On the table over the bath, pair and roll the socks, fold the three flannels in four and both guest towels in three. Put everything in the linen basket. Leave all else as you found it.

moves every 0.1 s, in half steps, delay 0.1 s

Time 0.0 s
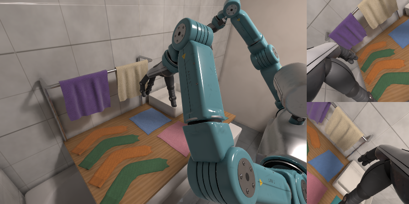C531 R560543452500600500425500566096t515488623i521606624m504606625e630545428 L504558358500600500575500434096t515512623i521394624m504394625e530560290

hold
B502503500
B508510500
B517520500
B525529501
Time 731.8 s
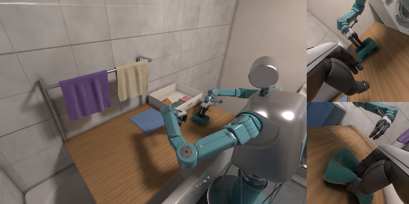C531 R595678497477595478431468435011t515527625i522551626m505555626e690647536 L547661453516597518434524429028t515475624i521432625m504431625e536636363

R488442489508508491500
R491436490508512491500
R495436494506518492500t501517496i498492497m500494498
R496434496506522492500
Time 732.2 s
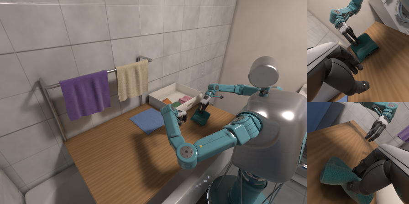C531 R593666496482597485425477439010t515527625i522550626m504554626e685638539 L547661453516597518434524429028t515475624i521432625m504431625e536636363

R496434496506524492500e484448512
R496434496505526493500
R499440499503530495500t501515496
R500446503502532496500i499491497
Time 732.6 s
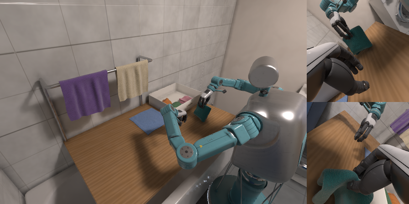C531 R592652495485599492413484453008t515529625i521551626m504553626e681628541 L547661453516597518434524429028t515475624i521432625m504431625e536636363

R502452511501534499500
R504458526501534501500
R506462540500534503500
R506466548500534503500
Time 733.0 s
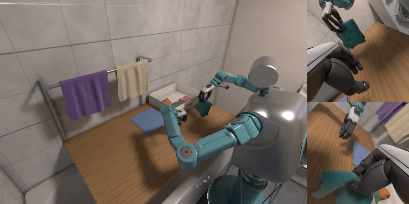C531 R593642499485599497404484476008t514529625i522550625m504553626e683622542 L547661453516597518434524429028t515475624i521432625m504431625e536636363

R505468554500532503500
R505472557500530503500
R505474560500530503500
R504478561500530503500
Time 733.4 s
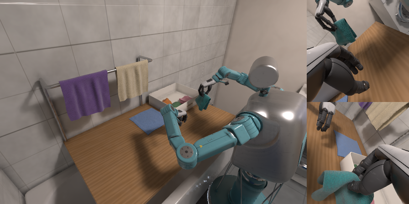C531 R594636511482598501402482499007t513529625i522550625m504553626e687619542 L547661453516597518434524429028t515475624i521432625m504431625e536636363

R501482561500530503500
R500484559501532504500
R497486559501534504500e508486500
R494490562501534504500
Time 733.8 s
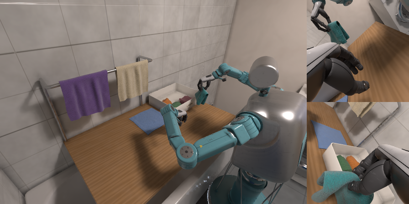C531 R594632524480598505405480522007t513529625i522550625m504553626e690616542 L547661453516597518434524429028t515475624i521432625m504431625e536636363

R488492562503532503500
R484492560503530503500t504515496
R481492560503530503500
R481494560503528503500
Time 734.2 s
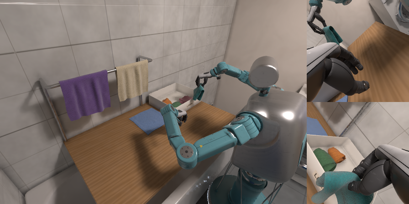C531 R591630538480597510413477544007t512529625i522549625m504553626e687615542 L547661453516597518434524429028t515475624i521432625m504431625e536636363

R478496560504528504500
R475496560504528504500
R476498554503526503500
R478498547503524503500
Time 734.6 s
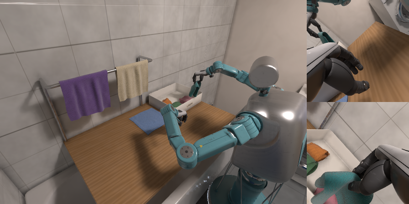C531 R587629551480597516424474560007t512529625i522549625m504553626e681615542 L547661453516597518434524429028t515475624i521432625m504431625e536636363

R482498540503518503500e478490496
R486500529501514501500
R490500519501508501500
R494500508501504501500
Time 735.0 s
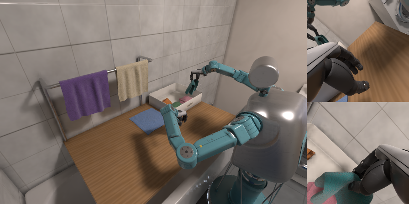C531 R583629559481596519433473569007t511529625i522549625m504553626e677613541 L547661453516597518434524429028t515475624i521432625m504431625e536636363

hold
R501500499
hold
hold
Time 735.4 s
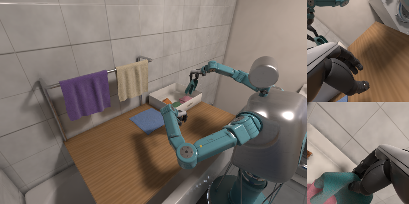C531 R583629559481596520434472569007t511529625i522549625m504553626e677613541 L547661453516597518434524429028t515475624i521432625m504431625e536636363

hold
hold
R492500509
R485502519501502501500
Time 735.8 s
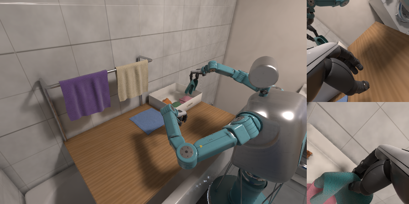C531 R583629560481596520434472569007t511529625i522549625m504553626e677613541 L547661453516597518434524429028t515475624i521432625m504431625e536636363

R476506527503502503500
R471510531504502504500
R470516535504502504500
R468520536505502503500
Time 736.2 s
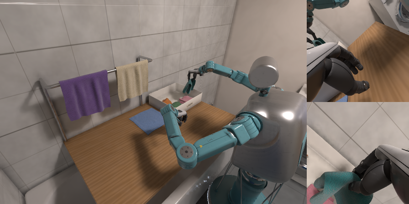C531 R577630566479595522435470570007t511529625i522549625m504553626e673615540 L547661453516597518434524429028t515475624i521432625m504431625e536636363

R471524537505502503500
R471530534505502506500
R474536528505502506500
R477542523505502506500
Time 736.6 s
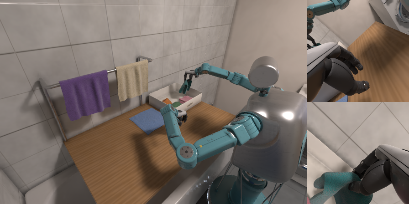C531 R571636573477594525437466570007t511529625i522549625m504553626e668619538 L547661453516597518434524429028t515475624i521432625m504431625e536636363

R483546520505502506500e495520497
R486548515505502506500
R491550511505500503500m500494497
R494552505
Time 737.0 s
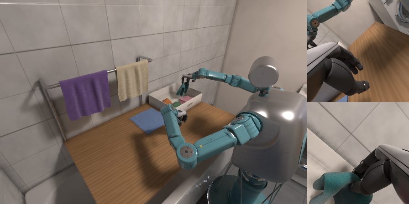C531 R567646577474592529439461569007t511529625i522549625m504553627e667624537 L547661453516597518434524429028t515475624i521432625m504431625e536636363

R503550497497500497500
R514544485492500494500
R524534476491500492500
R529530469489500491500
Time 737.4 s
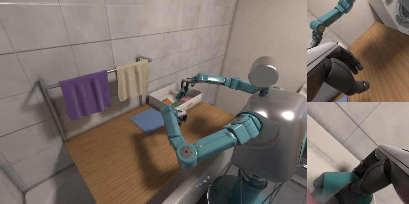C531 R569656576477594526438465570007t511529625i522549625m504553626e669628537 L547661453516597518434524429028t515475624i521432625m504431625e536636363

R530526468489500491500
R530526468488500489500e519498507
R529528469483502483500
R527526470477502480500
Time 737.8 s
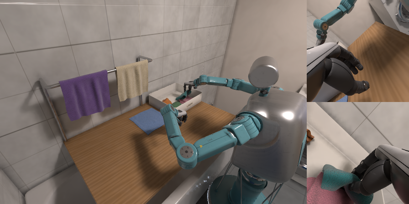C531 R576662569484597518435476572007t511529625i522549625m504553626e672628539 L547661453516597518434524429028t515475624i521432625m504431625e536636363

R527526470474500477500
R527526470474500477500
R524524473476500479500
R520520477480500480500t504516496
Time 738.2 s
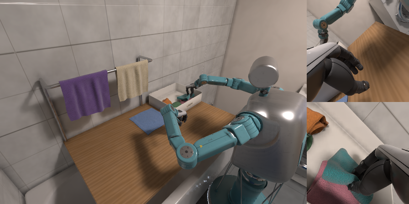C531 R582668561500600500434499575007t512528625i521548625m504552626e671628538 L547661453516597518434524429028t515475624i521432625m504431625e536636363

R517514483485500486500
R511510488489500491500
R506506495
R500502497497500497500
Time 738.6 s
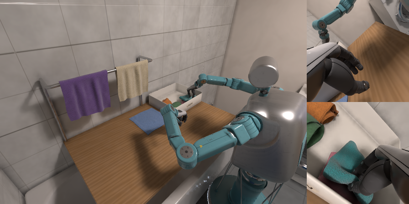C531 R585671558509599490434513574007t512528625i521548625m504552626e670628538 L547661453516597518434524429028t515475624i521432625m504431625e536636363

hold
hold
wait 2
R500500500499500499500t504516497i499494498m501497499
R500500500497500497500t504508498i500504501m500505500
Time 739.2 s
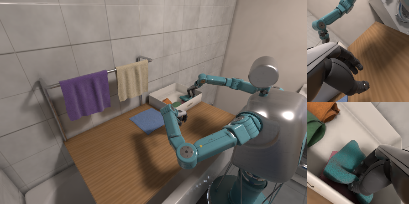C531 R585671558509599490434514574007t512528625i521548625m504552626e670628538 L547661453516597518434524429028t515475624i521432625m504431625e536636363

R499498501496500496500t503496499i500519502m500518500
R500498503495500497500t503489499i500525500m500521500
R499500501495500497500t502487499i499523498m500518499
R499500501496500496500t501492500i499513499
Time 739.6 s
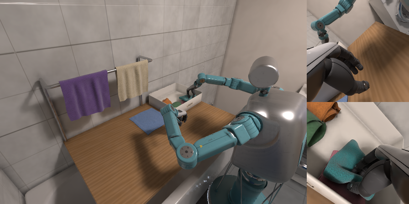C531 R585671558512598486435518574033t515522624i522569626m504570626e668627537 L547661453516597518434524429028t515475624i521432625m504431625e536636363

R499498501496500496500t500497500m500504500
Ri500502500
R499500501497500497500
R499500501496500496500
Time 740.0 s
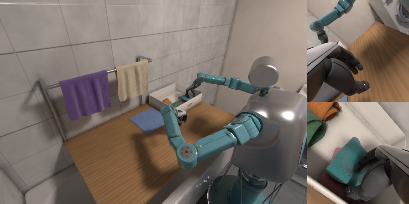C531 R585671558514598484435522573045t515517624i521577625m504577625e666626537 L547661453516597518434524429028t515475624i521432625m504431625e536636363

R499498501496500496500
R499498501496500498500
Ri501500500
R501500501499500499500
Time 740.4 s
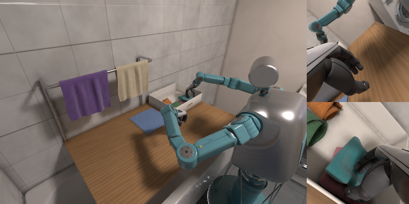C531 R585670558517597481436525572045t515517624i521577625m504577625e664626536 L547661453516597518434524429028t515475624i521432625m504431625e536636363

hold
R500500500i500499500
R500498500
R500488500501500501500
